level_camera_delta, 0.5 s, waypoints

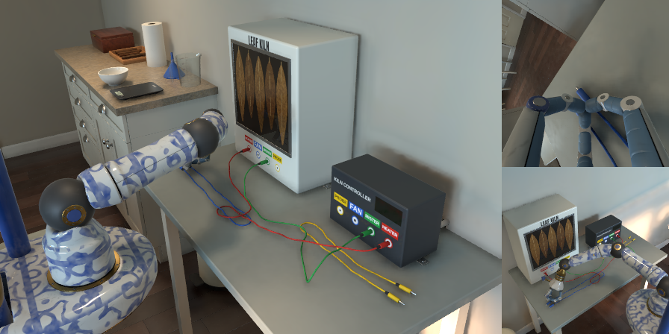R -247 738 1491, -41 79 45, 52 61 -60, 1, tips 0 -8 130, 7 4 131, -8 4 130. Base. Camera 758, -2 46 89, 100 5 0

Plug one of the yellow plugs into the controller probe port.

R505481494500500500499t500502502i497499501m503499502 B500500500
